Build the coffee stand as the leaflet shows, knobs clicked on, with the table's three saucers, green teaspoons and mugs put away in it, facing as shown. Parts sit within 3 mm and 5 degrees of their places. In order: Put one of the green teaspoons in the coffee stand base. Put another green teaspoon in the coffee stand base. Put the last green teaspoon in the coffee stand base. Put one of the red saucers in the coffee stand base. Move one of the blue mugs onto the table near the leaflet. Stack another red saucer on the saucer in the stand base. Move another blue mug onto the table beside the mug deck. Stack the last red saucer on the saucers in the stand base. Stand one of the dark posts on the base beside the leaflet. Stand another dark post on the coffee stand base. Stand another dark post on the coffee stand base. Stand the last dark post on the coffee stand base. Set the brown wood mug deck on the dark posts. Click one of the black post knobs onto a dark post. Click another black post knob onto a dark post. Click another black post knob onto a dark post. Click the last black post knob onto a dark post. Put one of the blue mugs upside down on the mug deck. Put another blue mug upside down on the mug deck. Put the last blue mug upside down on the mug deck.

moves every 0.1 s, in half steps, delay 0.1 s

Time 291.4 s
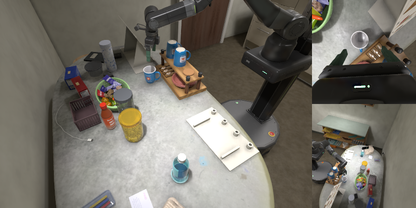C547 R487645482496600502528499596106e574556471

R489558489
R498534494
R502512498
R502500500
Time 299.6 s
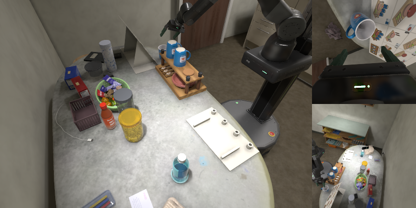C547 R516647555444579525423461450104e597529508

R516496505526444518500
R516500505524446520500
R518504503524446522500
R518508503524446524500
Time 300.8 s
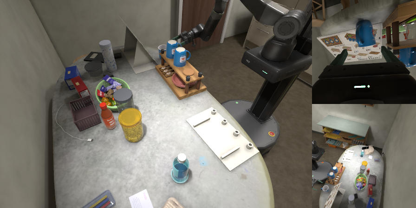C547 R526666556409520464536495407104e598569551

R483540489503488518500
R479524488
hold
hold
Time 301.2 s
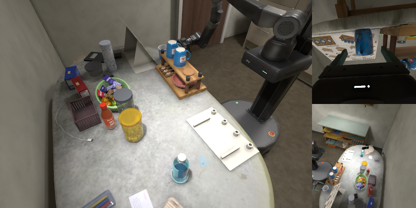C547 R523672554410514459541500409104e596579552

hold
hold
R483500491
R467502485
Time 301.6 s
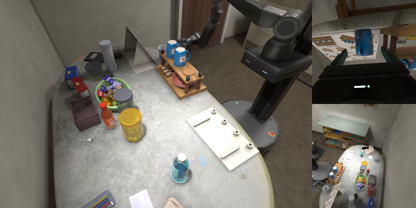C547 R522672554410514460541500409104e595580551

R458506479
R454506478
R454506478
R458504479
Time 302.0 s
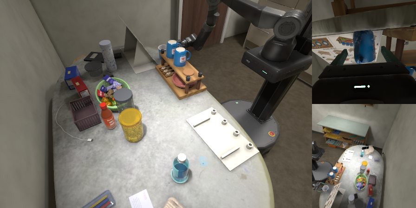C547 R511674549410514459541500409104e589583545

R467502483
R477502488
R490500495
hold
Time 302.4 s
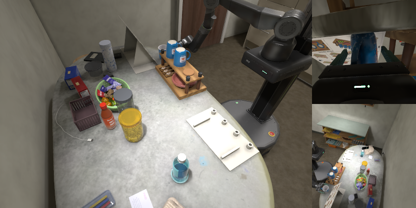C547 R506674547410514459541500409104e586584542

hold
R504498498500500500460
R502498498500500500460
R502498500500500500460
hold
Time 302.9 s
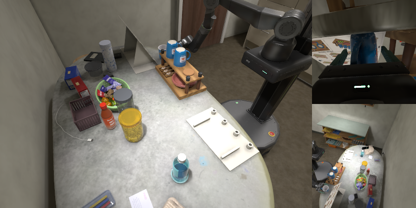C547 R506674547410514459541500409096e586584542

R502498498500500500460
R502498498500500500460
R502498498500500500490
R502498498500500500490
R502498500500500500490
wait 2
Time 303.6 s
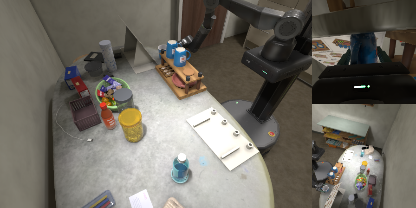C547 R506674547410514459541500409076e586584542

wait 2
R502480498
R502456498
R502424500
R502402500
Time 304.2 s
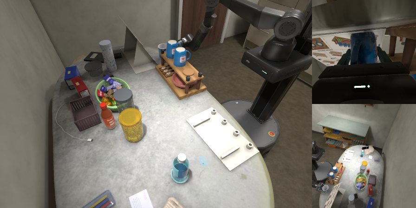C547 R506668547410514460541499409076e587576541

R502384500
R502374500
R502370498
R506370494496500500500
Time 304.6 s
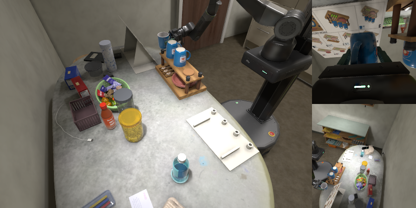C547 R506643547410514460541500409076e594554537

R513374485483502493500
R520380474473502488500
R529402462460502481500
R536428453450502476500
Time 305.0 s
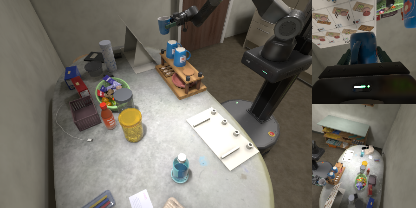C547 R509616543410515459539483409076e604534528

R540454447444504474500
R540474447444504472500
R540488447446504472500
R540494449445504470500
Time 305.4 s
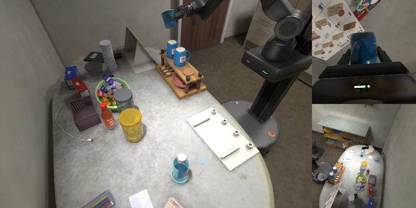C547 R517608531412515455528440425076e609525522

R542498447445504470500
R542498447445504470500
R540498447445504470500
R540498449447504468500
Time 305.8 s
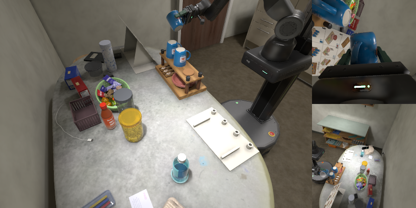C547 R526608520414516452507410457076e612520517

R540498447447504468500
R542496447447504468500
R542498447447504468500
R540498447447504468500
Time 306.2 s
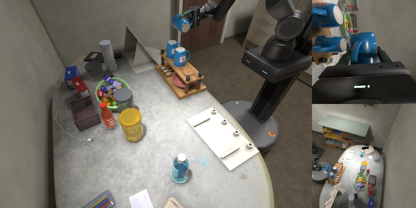C547 R535608508416516448483402497076e615516512

R540498449447504466500
R540498449447504466500
R540498447449504466500
R542498447449504464500
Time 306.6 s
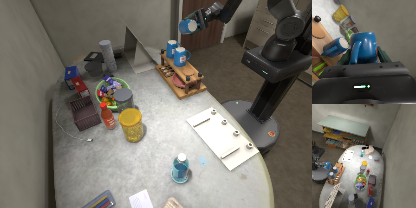C547 R543608497418516445459416537076e616513508

R542500447449504464500
R540504447449504464500
R540514447449504464500
R540530449451504464500
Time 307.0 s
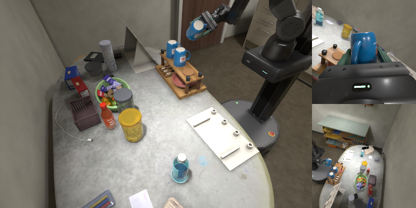C547 R552609485421516441442451565076e616512503

R538556449453504466500
R536582453457504467500
R527600466468502476500
R516602479481500485500
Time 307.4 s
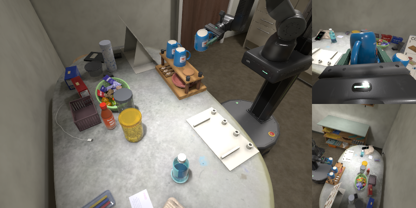C547 R560623475423515439437492577076e597528504

R509584489491500493500
R506556494
R504526498
R504506500500500500500
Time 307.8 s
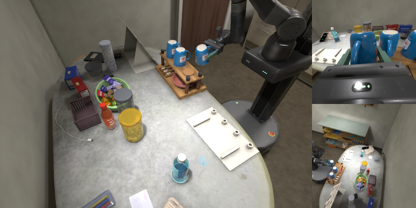C547 R561640473423515438437500578076e585543507

hold
hold
R489496489496500504500
R474496478491500511500
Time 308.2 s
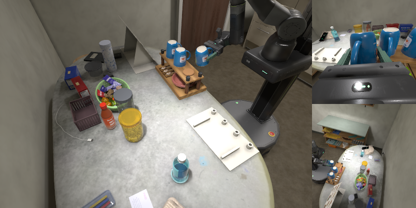C547 R561640473423515438437500578076e584544505

R461496467487500517500
R455494459484500521500
R453494458482500524500
R453496458484500521500
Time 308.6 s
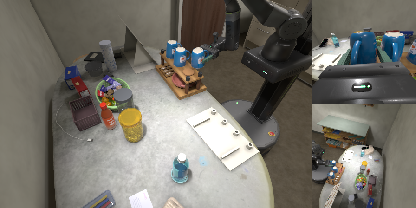C547 R552640465423498437437500577076e575554493

R455500459489500515500
R459504461495500508500
R474512476
R491518491
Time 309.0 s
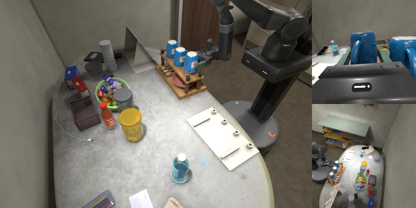C547 R541641457424486437436500577076e572561482

R500520498
R502516498
R502508500
hold
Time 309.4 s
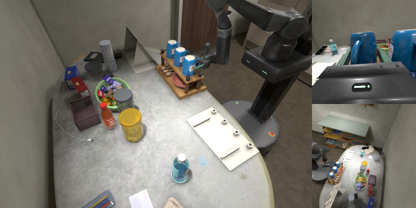C547 R541645456423486437437500577076e570564481

R502498500
hold
R502500500500500500512
hold
hold
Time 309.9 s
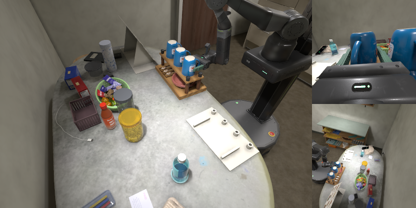C547 R541645456423486437437500577077e570565481

hold
R506498502
R521498512
R538498529
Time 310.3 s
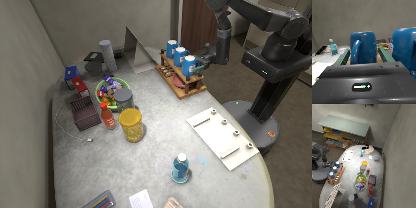C547 R541645457423486437437500577088e570565483

R556498544
R567498555
R569494563
R564488569
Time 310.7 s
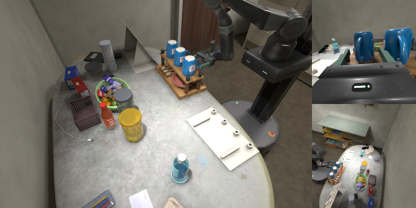C547 R554645467423486438437500578088e572567504

R552482574
R540474579
R533470582
R530472580
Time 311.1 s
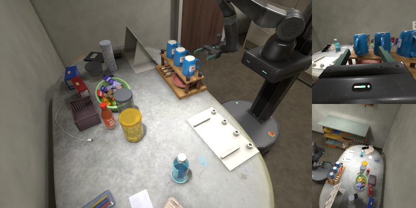C547 R564641484423486438437500578088e587561533

R523476564
R516482545
R508492523
hold
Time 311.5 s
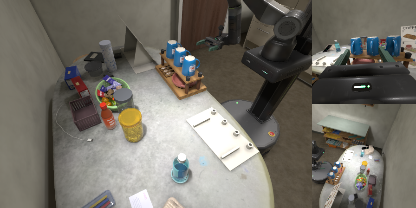C547 R568636497423486437437500577088e600556545

hold
R502498498
R502498498
hold
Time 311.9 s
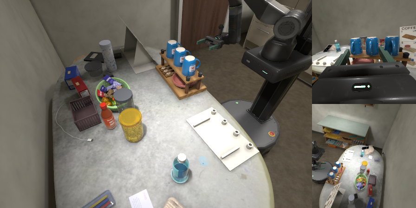C547 R569636498423486437437500577088e600556545

hold
hold
hold
hold
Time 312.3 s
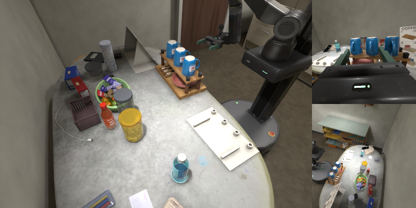C547 R569636498423486437437500577088e600556545

hold
hold
hold
hold
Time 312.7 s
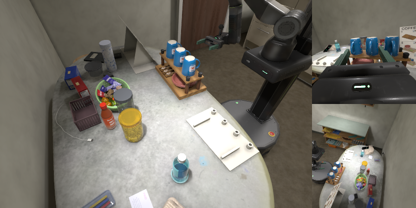C547 R569636498423486437437500577088e600556545

done
